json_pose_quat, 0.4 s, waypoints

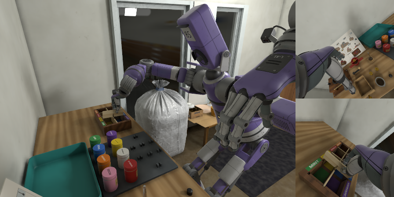R 544 -303 104, 9 -3 -100, 27 -96 6, 0, tips 16 39 124, 21 55 125, 4 53 125, -12 51 122. L 436 442 359, 0 0 -100, -100 0 0, 96, tips 15 12 123, 21 -106 124, 4 -106 125, -13 -107 122. Base. Camera 700 628 528, -34 -87 -36, -93 37 -3
{"right": {"position": [0.544, -0.303, 0.104], "rotation": [0.023, 0.990, 0.136, 0.043], "gripper": 0.000, "thumb": [0.016, 0.039, 0.124], "index": [0.021, 0.055, 0.125], "middle": [0.004, 0.053, 0.125], "ring": [-0.012, 0.051, 0.122]}, "left": {"position": [0.436, 0.442, 0.359], "rotation": [0.000, 0.707, -0.707, 0.000], "gripper": 0.096, "thumb": [0.015, 0.012, 0.123], "index": [0.021, -0.106, 0.124], "middle": [0.004, -0.106, 0.125], "ring": [-0.013, -0.107, 0.122]}, "base": [0.000, 0.000, 0.000]}

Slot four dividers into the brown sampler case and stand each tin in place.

{"right": {"position": [0.543, -0.303, 0.097], "rotation": [0.019, 0.990, 0.132, 0.043], "thumb": [0.016, 0.053, 0.119], "index": [0.021, 0.048, 0.123], "middle": [0.004, 0.050, 0.124], "ring": [-0.012, 0.048, 0.121]}}
